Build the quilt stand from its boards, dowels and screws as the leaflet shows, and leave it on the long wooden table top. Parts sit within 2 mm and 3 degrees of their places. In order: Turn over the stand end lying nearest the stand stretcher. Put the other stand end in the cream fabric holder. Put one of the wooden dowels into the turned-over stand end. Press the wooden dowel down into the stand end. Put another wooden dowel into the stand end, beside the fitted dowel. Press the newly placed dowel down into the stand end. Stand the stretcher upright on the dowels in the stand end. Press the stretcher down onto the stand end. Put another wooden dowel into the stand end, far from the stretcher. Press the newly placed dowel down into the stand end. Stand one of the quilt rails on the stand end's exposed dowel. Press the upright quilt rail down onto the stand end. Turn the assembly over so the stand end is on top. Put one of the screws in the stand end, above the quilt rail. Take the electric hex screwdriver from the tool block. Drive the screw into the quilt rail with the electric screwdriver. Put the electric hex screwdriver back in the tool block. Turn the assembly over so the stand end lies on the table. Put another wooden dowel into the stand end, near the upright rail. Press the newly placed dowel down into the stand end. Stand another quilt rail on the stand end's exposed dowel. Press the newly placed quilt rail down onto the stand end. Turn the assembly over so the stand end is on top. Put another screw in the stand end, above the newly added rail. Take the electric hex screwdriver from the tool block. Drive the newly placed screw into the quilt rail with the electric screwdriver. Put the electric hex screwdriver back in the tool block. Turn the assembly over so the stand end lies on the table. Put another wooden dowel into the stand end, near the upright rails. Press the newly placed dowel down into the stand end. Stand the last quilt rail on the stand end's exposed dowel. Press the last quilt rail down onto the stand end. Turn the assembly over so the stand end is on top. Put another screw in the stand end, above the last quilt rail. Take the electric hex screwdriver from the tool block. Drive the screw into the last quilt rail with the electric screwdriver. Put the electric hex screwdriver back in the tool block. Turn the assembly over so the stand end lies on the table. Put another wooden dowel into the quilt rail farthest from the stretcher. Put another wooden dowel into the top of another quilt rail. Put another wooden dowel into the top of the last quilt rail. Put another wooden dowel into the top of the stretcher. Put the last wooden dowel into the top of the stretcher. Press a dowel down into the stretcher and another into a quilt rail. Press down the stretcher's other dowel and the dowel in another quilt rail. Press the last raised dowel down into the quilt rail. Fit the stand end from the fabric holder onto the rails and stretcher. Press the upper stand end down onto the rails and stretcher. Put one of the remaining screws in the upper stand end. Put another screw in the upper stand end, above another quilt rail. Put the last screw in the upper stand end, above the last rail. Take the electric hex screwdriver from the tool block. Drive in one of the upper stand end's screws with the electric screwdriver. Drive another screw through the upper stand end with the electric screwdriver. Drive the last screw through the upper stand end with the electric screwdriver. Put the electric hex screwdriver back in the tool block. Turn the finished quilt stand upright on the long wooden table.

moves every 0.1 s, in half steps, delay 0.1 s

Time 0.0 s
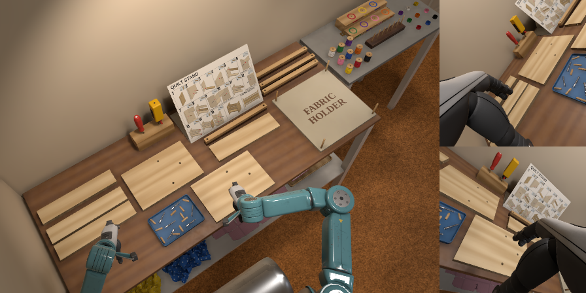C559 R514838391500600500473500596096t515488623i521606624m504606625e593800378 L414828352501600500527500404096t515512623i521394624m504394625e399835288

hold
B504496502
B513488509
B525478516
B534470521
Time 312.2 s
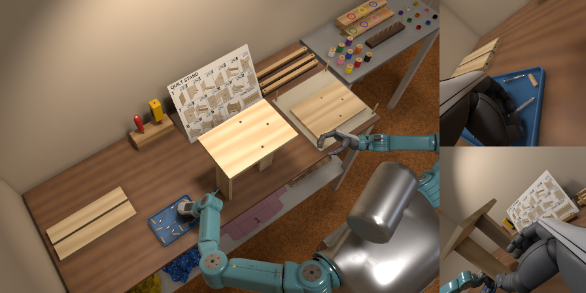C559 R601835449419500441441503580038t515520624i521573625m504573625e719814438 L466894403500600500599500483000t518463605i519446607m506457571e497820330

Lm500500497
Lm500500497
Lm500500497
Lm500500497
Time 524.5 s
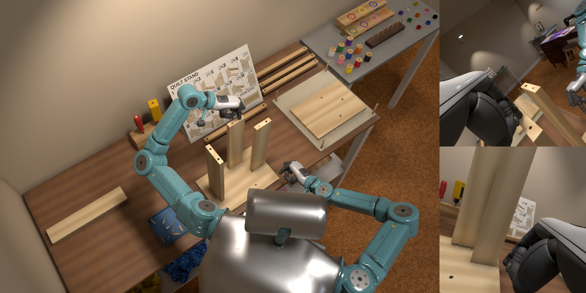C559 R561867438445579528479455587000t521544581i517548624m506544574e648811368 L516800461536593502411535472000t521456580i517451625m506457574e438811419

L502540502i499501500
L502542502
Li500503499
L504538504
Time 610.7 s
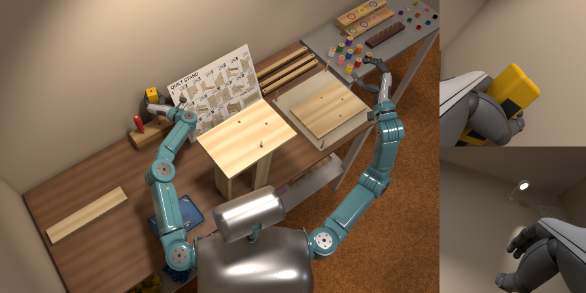C559 R617746475444515581563445554038t515520624i521573625m504573625e631826415 L424832517462499593593501538000t516465620i521451623m505464617e444825416

R507518535461526505500e393448553
R494524520457520508500e396444537
R492526501457516512500e400446524
R502522482464516521500e411446512
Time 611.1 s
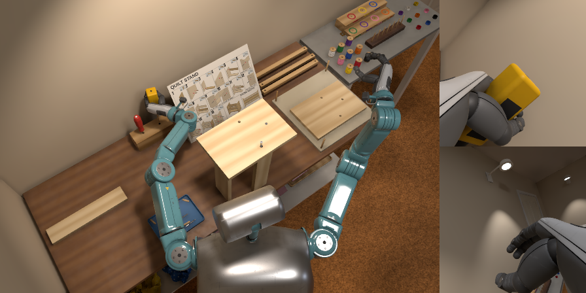C559 R617750479453533582573462558038t515520624i521573625m504573625e610814423 L424832517462499593593501538000t516465620i521451623m505464617e444825416

R523516464473516530500e426454502
R554508450487516539500e446456493
R579508445498514542500e465460489 Li498525486m501509491
R589512447505512541500e477464486
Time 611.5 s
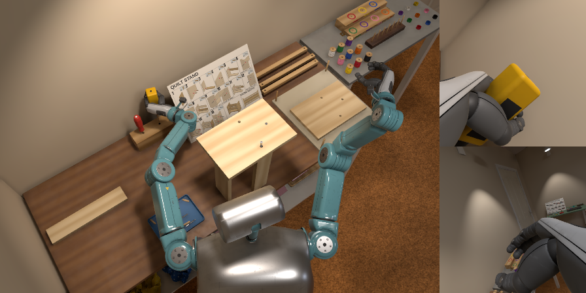C559 R623752471452534581583490554038t515520624i521573625m504573625e598805423 L424832516462499593593501538000t516465620i521451623m505464617e444825416

R586518451509508533500e487466485
R580520459512502523500e487472485
R569526470513496513500e491470483
R554530481513494507500e489470483
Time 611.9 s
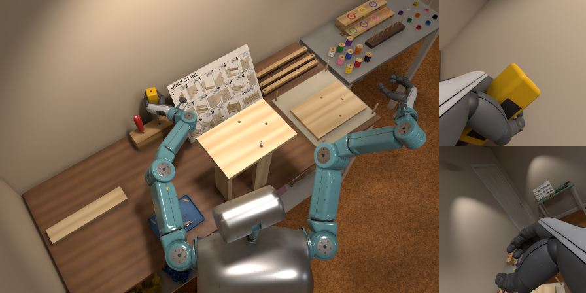C559 R639755462448517583585504553038t515520624i521573625m504573625e595798419 L424832516462499593593501538000t516465620i521451623m505464617e444825416

R541534489514492503500e487472483
R528536498512490501500e487474483
R520540504512488499500e488472481
R509542511510488497500e488470479
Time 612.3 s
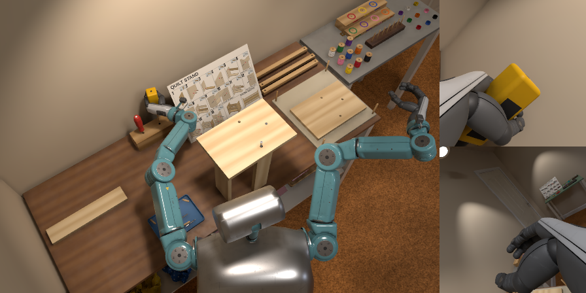C559 R647763461440507580580500560038t515520624i521573625m504573625e592792416 L424832517462499593593501538000t516465620i521451623m505464617e444825416

R501544516508488497500e488476481
R490544521506488495500e488478481
R480544524506486495500e488478481 L500498500
R472540528504486494500e486478481
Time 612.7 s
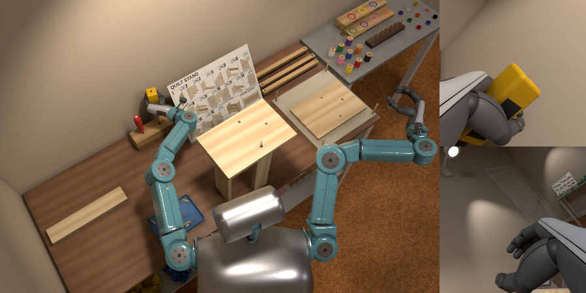C559 R646771464434504575575494566038t515520624i521573625m504573625e590787411 L424833517462499593593501538000t516465620i521451623m505464617e444825416

R466540527504486494500e486478481
R459538529504486494500e485480483
R453534528505484492500e485482483
R450532526503484490500e487484483
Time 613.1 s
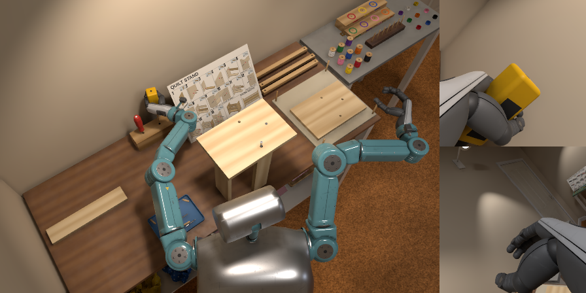C559 R638780470426504568567489573038t515520624i521573625m504573625e587783408 L424832517462499593593501538000t516465620i521451623m505464617e444825416

R446530523503486490500e487484483
R446526521505486490500e487486483
R446522519507488491500e489486483
R450520518507490493500e491488483
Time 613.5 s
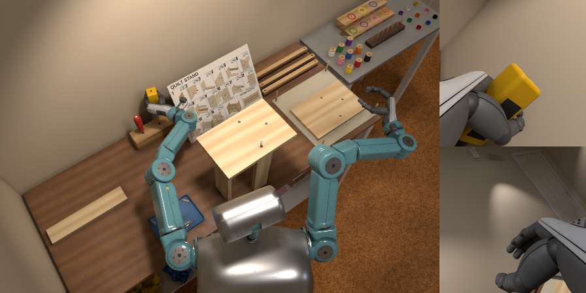C559 R626786475420507559558481580038t515520624i521573625m504573625e584780404 L424832516462499593593501538000t516465620i521451623m505464617e444825416

R453514514509492491500e491488483
R459512511511494491500e493490487
R467508511513496491500e497490488
R473504508515500493500e499490488
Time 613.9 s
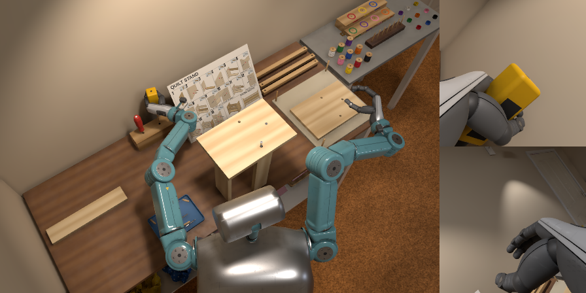C559 R616789478417508556552472581038t515520624i521573625m504573625e583778401 L424832517462499593593501538000t516465620i521451623m505464617e444825416

R481504506514502495500e499492488
R486502505512504495500e499492490
R492502503510506495500e499494492
R494500503510506497500e499494492
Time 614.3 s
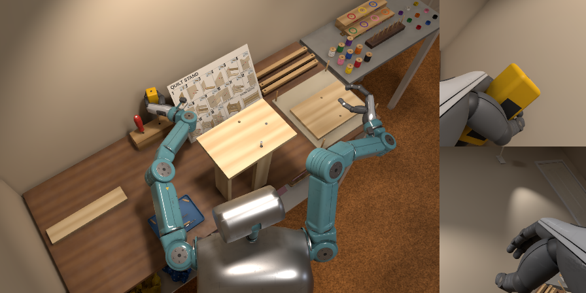C559 R612790479419506558552462577038t515520624i521573625m504573625e582776399 L424832517462499593593501538000t516465620i521451623m505464617e444825416

R496502504508506497500
R498502502506506497500e501496494
R498500500506504499500
R500498500
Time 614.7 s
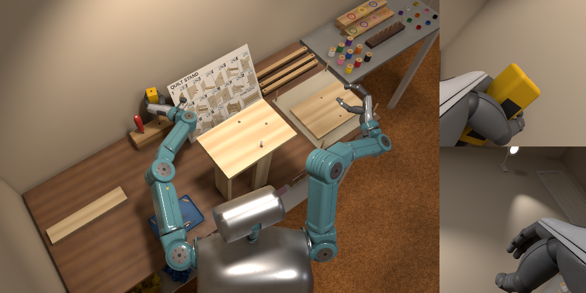C559 R612790480421504562554457572038t515520624i521573625m504573625e582776398 L424832517462499593593501538000t516465620i521451623m505464617e444825416

R500502502502502500500
hold
hold
hold
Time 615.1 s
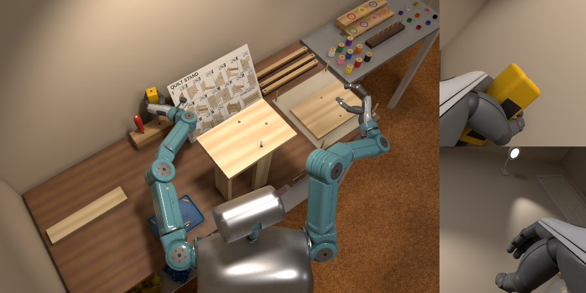C559 R611790480422503563555456571038t515520624i521573625m504573625e582776398 L424832517462499593593501538000t516465620i521451623m505464617e444825416

R502498498
R514494495502504502500
R541486487503510506500
R576476478507520511500e518500502
R610464463511528515500e520504506
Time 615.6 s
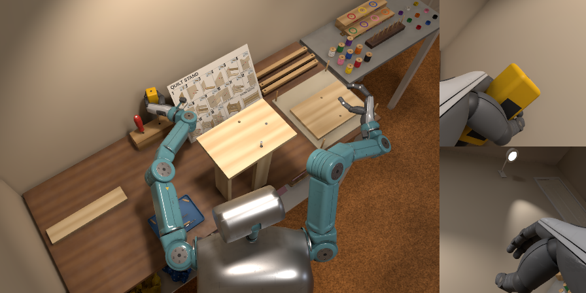C559 R617788479425500566560456567038t515520624i521573625m504573625e584775398 L424832517462499593593501538000t516465620i521451623m505464617e444825416

R633452443516534519500e523506508
R652440417522540522500e529506509
R660430391528544520500e532506507
R656422365533544519500e536508507
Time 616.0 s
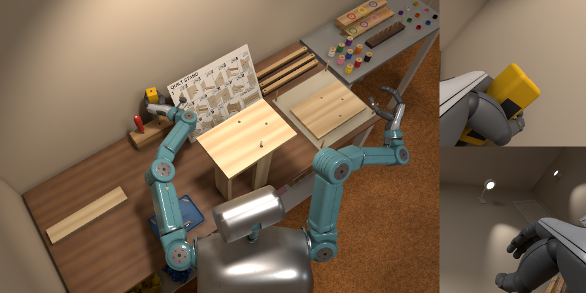C559 R647776466446482582580459543038t515520624i521573625m504573625e590777399 L424832517462499593593501538000t516465620i521451623m505464617e444825416

R638414345537544513500e535510509
R613408331540542507500e534510507
R581406324540538499500e532510507
R551410328539532493500e530510507
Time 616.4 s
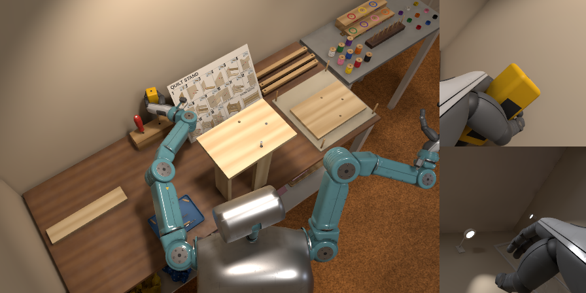C559 R675758433474457586591459507038t515520624i521573625m504573625e598779401 L424832517462499593593501538000t516465620i521451623m505464617e444825416

R521414343535528489500e528510506
R500422363531522487500e522508504
R483434390525516484500e518508504
R479450418519510486500e514506503
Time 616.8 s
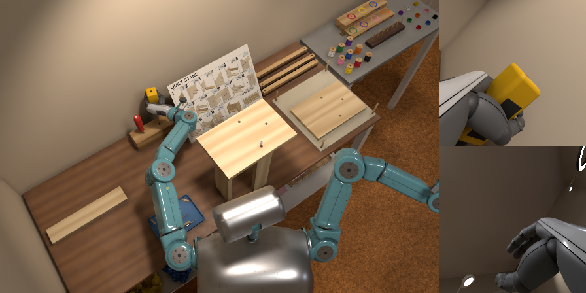C559 R679740402485440578586453480038t515520624i521573625m504573625e603780401 L424832517462499593593501538000t516465620i521451623m505464617e444825416

R481466444513506489500e510504501
R489482469507504493500e504502500
R495494490e502502502
hold
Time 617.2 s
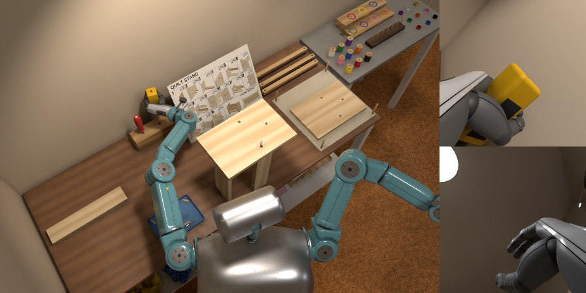C559 R676734392484435574581449473038t515520624i521573625m504573625e605781402 L424832517462499593593501538000t516465620i521451623m505464617e444825416

hold
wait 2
R498496496502500500500
R492488481504502496500e502500498
R479474458507506491500e508502499
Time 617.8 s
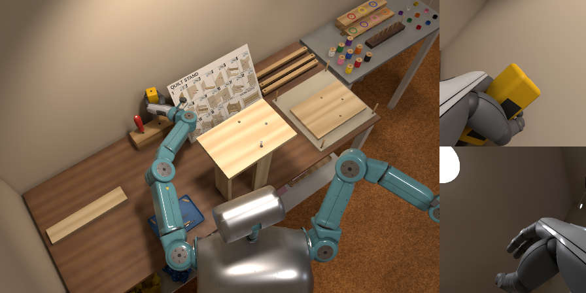C559 R675733391484434574581449472038t515520624i521573625m504573625e604781402 L424832517462499593593501538000t516465620i521451623m505464617e444825416

R465460435511508485500e512502497
R443446417514510477500e516502495
R420438407515510469500e520504496
R394434407513510463500e520506498
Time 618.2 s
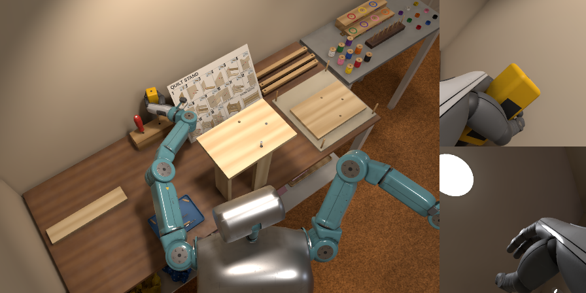C559 R663722374478431569570439462038t515520624i521573625m504573625e608781401 L424832517462499593593501538000t516465620i521451623m505464617e444825416

R369436416512508457500e520506496
R347442433506506452500e520506498
R335454456498504450500e522508498
R331468482492502449500e522508498
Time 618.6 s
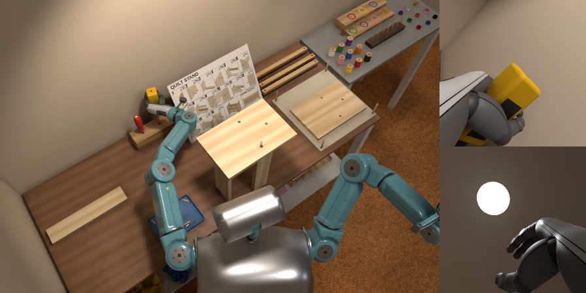C559 R637711361463437568548424456038t515520624i521573625m504573625e612783400 L424832517462499593593501538000t516465620i521451623m505464617e444825416

R337482506486502453500e518508500
R351496523482500456500e516508499
R373506531479500462500e514508499
R401512536478500470500e512506499
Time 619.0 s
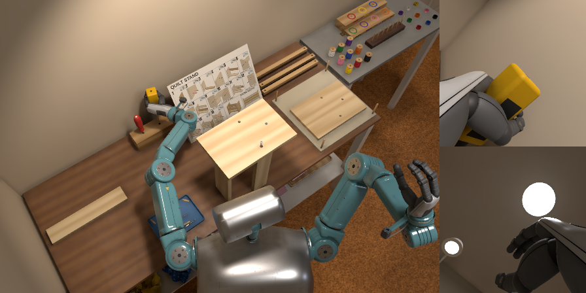C559 R603709363447460574521409465038t515520624i521573625m504573625e616784400 L424832517462499593593501538000t516465620i521451623m505464617e444825416

R427512530484498479500e510504499
R456510520489498487500e506504501
R481504510495500494500e502502500
Re500500498
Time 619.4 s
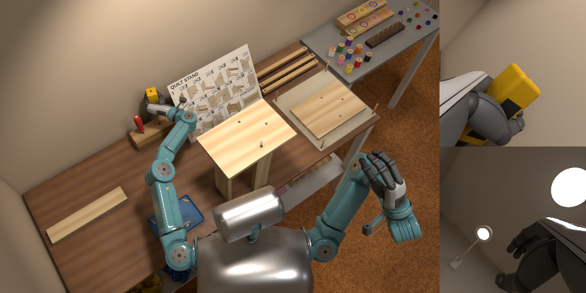C559 R590712369442475578508403475038t515520624i521573625m504573625e617785400 L424832517462499593593501538000t516465620i521451623m505464617e444825416

R500500498
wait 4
R500500498
hold
hold
hold
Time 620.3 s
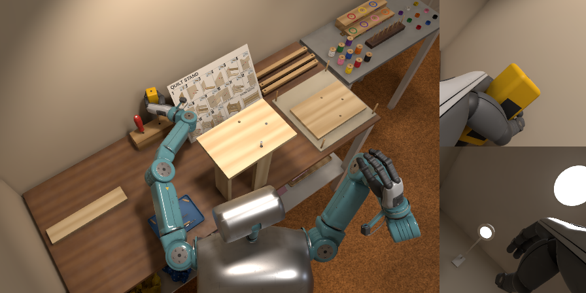C559 R589712369442476578507403476038t515520624i521573625m504573625e617785399 L424832517462499593593501538000t516465620i521451623m505464617e444825416

R498500500
R485504509496500496500e504502500
R462510521489500489500e506502499
R441520537481500482500e508504499
R423532554472502478500e510506499
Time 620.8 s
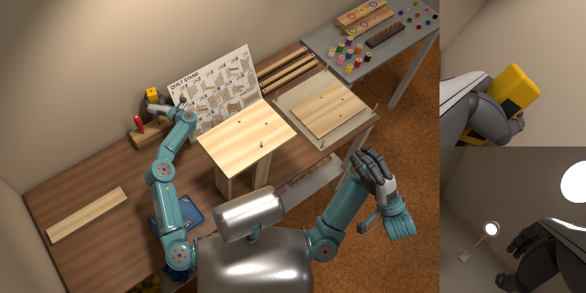C559 R580715375441489580498401485038t515520624i521573625m504573625e618785399 L424832517462499593593501538000t516465620i521451623m505464617e444825416

R409546575464502475500e514508499
R404562590454502472500e516510501
R407582604446504471500e518512502
R416600615438508473500e518514502
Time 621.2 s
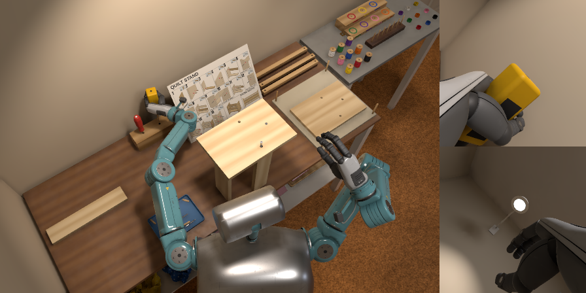C559 R563729392444522580481403514038t515520624i521573625m504573625e621788400 L424832516462499593593501538000t516465620i521451623m505464617e444825416

R429616622432510476500e518516502
R446628620427512480500e520518502
R465634609427516484500e520518502
R482632595431518488500e520518502
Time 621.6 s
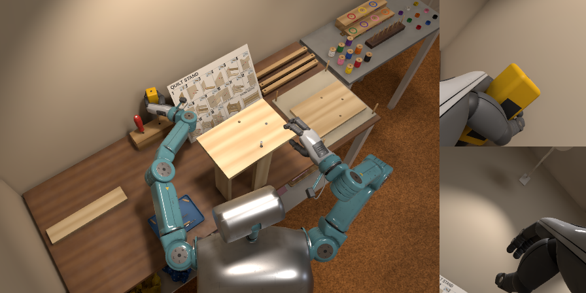C559 R551756416457566561472426561038t515520624i521573625m504573625e625791400 L424832517462499593593501538000t516465620i521451623m505464617e444825416

R495624580434520492500e518516502
R503610562442518495500e514514501
R508590545454516496500e512512501
R507568531466514497500e510510501
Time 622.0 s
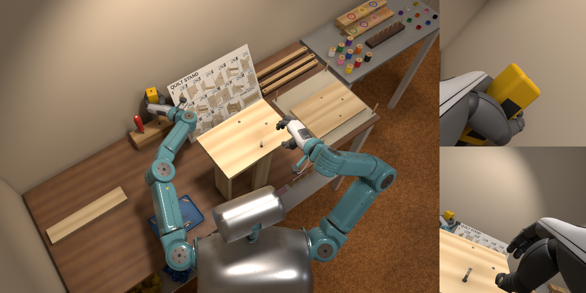C559 R551780428467588533479459589038t515520624i521573625m504573625e629795401 L424832517462499593593501538000t516465620i521451623m505464617e444825416

R507542517478510498500e504504500
R503518506490504499500e502502500
hold
R500500500
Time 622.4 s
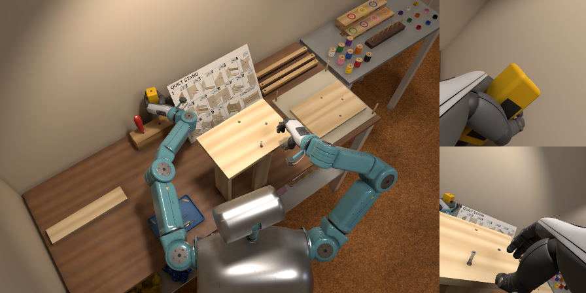C559 R552786431469591526483468593038t515520624i521573625m504573625e629795401 L424832517462499593593501538000t516465620i521451623m505464617e444825416

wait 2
Rt501501501i500501500
Rt520507501i501511501m500508502
Rt543529491i503541493m500532503
Rt550550474i505558480m500555495
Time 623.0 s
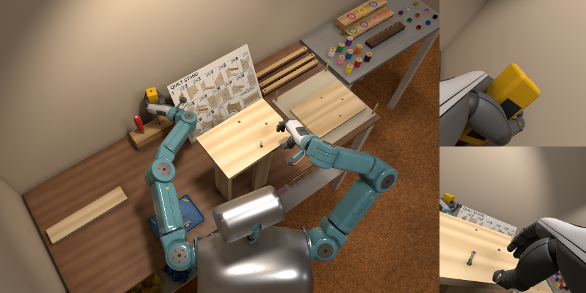C559 R552786431469591526483468593043t536528625i522589626m504585628e629796401 L424832517462499593593501538000t516465620i521451623m505464617e444825416

Rt531563459i504552474m500564479
Rt497560456i502526483m501547475
Rt485538472i501510491
Rt490516486i500504495m500503497 Lt498482494
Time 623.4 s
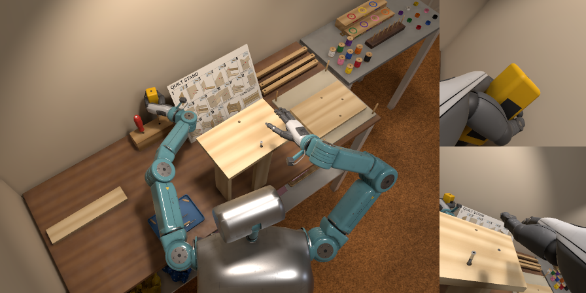C559 R552786431469591526483468593030t562599577i526638602m504650606e629796401 L424832517462499593593501538000t516465620i521451623m505464617e444825416

Rt498499501i496489510m499485512 Lt499483494m500508492
Rt498483511i491457526m499442521 Li497526485
Rt488468514i492425526m501406494
Rt475458507i496424512m502415460
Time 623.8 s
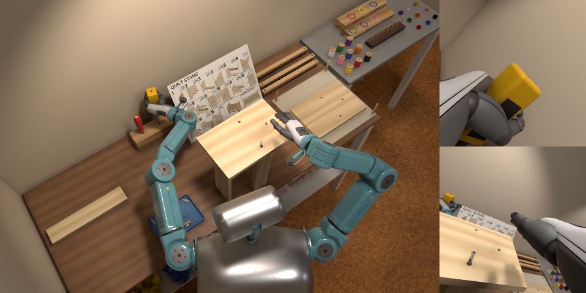C559 R552786431469591526483468593000t554587586i518600626m504590625e629796401 L424832517462499593593501538000t516465620i521451622m505465616e444825416

Rt469458497i499453500m502453454 Li497525486
Rt477471493i500482497m501488473 Lm500507493
Ri500496499m501497492
Rt494496497i500496499m500499494 Lt499483494
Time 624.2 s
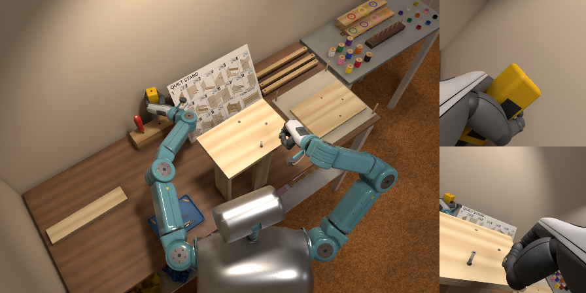C559 R552786431469591526483468593000t524546583i517552626m506543579e629796401 L424832517462499593593501538000t516465620i521451623m505465616e444825416

R498502502t498499498m500500495 L502494496498502500500
R491508511t498499499 L505478488498508500500
R480518522 L508456477498516498500t498482494
R473530534 L513436465500522498500
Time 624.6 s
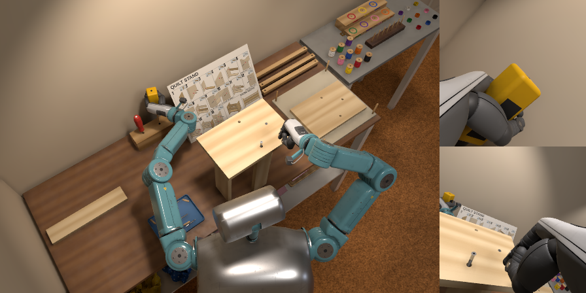C559 R550788433469591526483468593000t521544581i517548625m506543574e628796402 L425828514468499595595501532000t516465620i521451623m505465616e439821413

R471540538 L518420457500528500500
R480546526 L522408454500532500500m501508493
R489544513 L522402450500536500500
R498534504 L525400448498536500500e440450427
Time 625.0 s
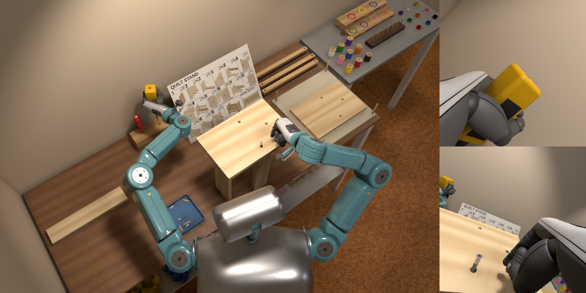C559 R546797439469591526483468593000t521544581i517548625m506543574e628800406 L430810505489498599599501511000t516465620i521451623m505465616e424809400

R500522500 L525400448498536500500e446458425
R502510500 L524400450500536500500e454466428
L522402450500536500500e460474432
R500500500 L522400450500536500500e465480437
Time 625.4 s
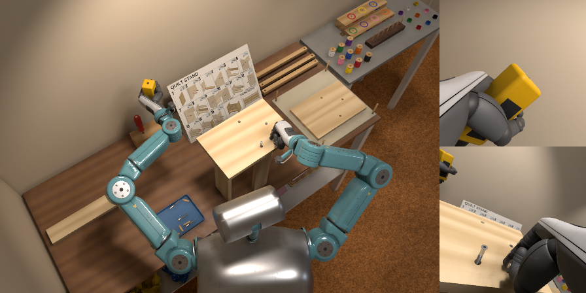C559 R546800439469591526483468593000t521544581i517548625m506543574e629802407 L436790495515498599599501485000t516465620i521451623m505465616e414802386

L522400450500536498500e469488443
L522400452500536500500e471504459
L524402452500536500500e476514476
L522402452500536500500e485510485
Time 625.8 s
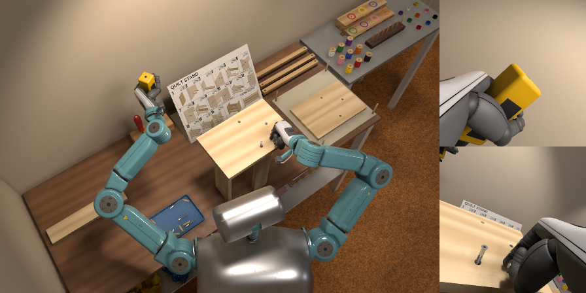C559 R546800439469591526483468593000t521544581i517548625m506543574e629802407 L442769484540498592592501460000t516465620i521451623m505465616e409801377

L522402452500536500500e495502492
L522400452500536500500e503492494
L528406454500534502500e510486501
L540418453500536502500e515486509
